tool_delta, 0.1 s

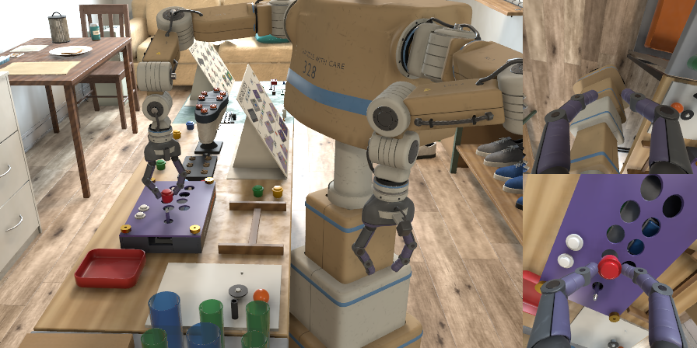R -259 645 1272, 0 100 0, 89 0 46, 29, tips 0 -23 146, 0 22 147. L 213 587 840, 0 100 0, -99 0 -17, 32, tips 0 24 146, 0 -24 147. Base. Camera 749, -1 43 90, 100 2 0

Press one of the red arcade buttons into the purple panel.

R501500500500500500485t500509497i500487496 L500500500500500500501i500500500 B500500500
